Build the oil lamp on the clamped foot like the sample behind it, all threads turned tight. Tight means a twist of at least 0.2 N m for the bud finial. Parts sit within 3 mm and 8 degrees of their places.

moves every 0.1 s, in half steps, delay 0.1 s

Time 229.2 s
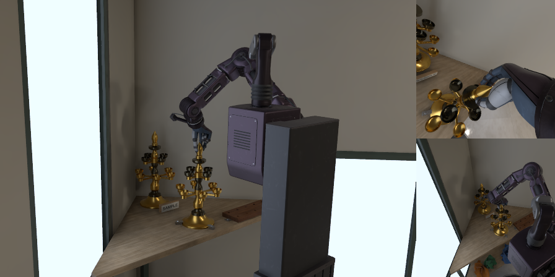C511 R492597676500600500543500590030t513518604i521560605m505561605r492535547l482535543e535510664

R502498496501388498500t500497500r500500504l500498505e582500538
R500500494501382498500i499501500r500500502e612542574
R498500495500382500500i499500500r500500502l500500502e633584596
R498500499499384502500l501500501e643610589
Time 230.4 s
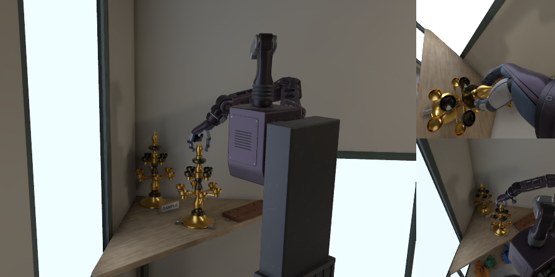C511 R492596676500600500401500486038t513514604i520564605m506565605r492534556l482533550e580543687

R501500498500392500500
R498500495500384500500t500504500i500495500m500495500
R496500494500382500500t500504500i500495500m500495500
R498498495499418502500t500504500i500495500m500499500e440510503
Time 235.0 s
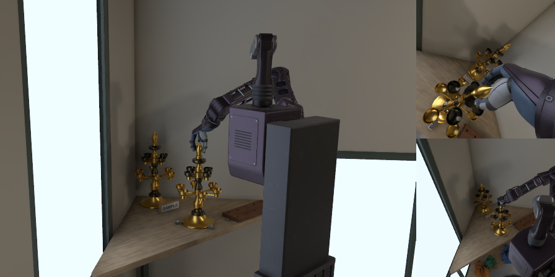C511 R492597676501600500415501553034t513516605i520563605m505563605r492534556l482533550e573532684

R499498497499402502500
R497498497499408502500e532534507
R496498498499410502500e515558515
R497500501500410500500e505574519
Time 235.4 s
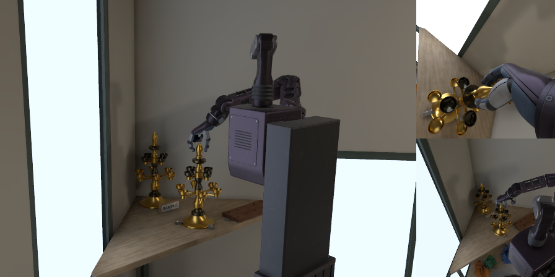C511 R492597676500600500400500492034t513516605i520563605m505563605r492534556l482533550e579539686

R500500500500404500500
R501500498500392500500t500503500i500498500m500497500
R498498495500382500500t500507500i500493500m500493500
R498498495500380500500t501515497i500493499m500493498r500500499l500500499
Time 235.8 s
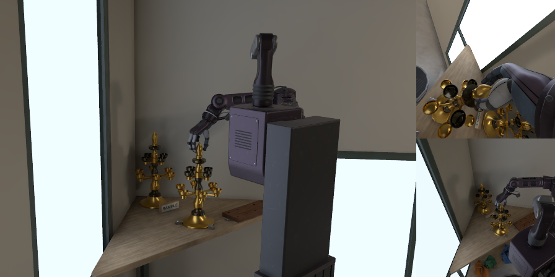C511 R492597677501600501429501430029t513519605i520560605m505560605r492534556l482533550e572549689

R498498495499412502500t500505500i500495500m500495500r500500499l500501500e434508503
R497498497499456502500i500498500m500498500
R500498496t500521493i499490497m500491497r500500499l500500499
Rt503538482i498482493m499483492r500500497l500500498
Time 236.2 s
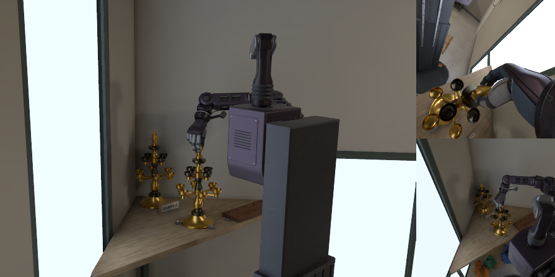C511 R492597676500600500462500408023t514521605i520556605m505556605r492534555l482533550e563550689

R500500496503528499500t505544474i497478491m499480489l501500498
R500498496503564499500l501501498
R500498496502590501500t506543475i496477491m501479490r500500498l501501498e570478494
R498496495501598503500r500500498l500500498
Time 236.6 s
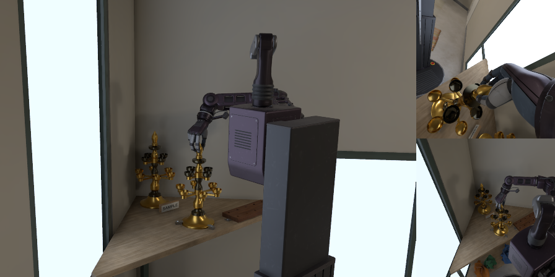C511 R492597677500600501427501432019t515524604i515557605m502554604r492534551l482534547e571549689

R497496497499598502500t504541476i499476490r500500498l500500498
R497498497499598502500t501540477m503482491r500500498l500500498
R500498496500596500500t499538479i501477491m502483491r500500498
R500498494500596500500t498536481i499480492m500484492r500501498l500500498
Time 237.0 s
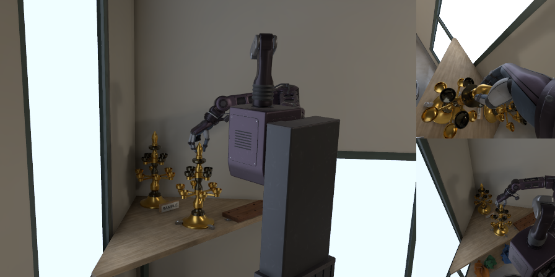C511 R492597677500600501402500483020t515523604i519556605m506555605r492534549l482534545e580542686

R500498494500596500500t499533485i499483494m499485493
R499498497500598500500t500531486i500482494l500501499e477474497
R498498499500598500500t502530487i498484495r500501499
R498498499502600501500t504529488i497485495e437474500
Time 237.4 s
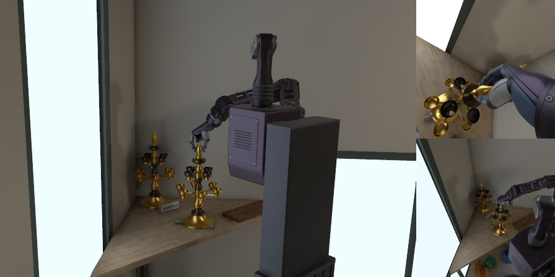C511 R492597676501600500410501545020t510524604i521555605m505557605r492535548l482535543e576537686

R498498499501602503500t504529488m499484493e421462493
R499498497501600503500t505528488i497486495r499501499e404432476
R499498497500598500500t505529488e395412456
R501498498500600500500t506531487i497485495m500483493e389406439
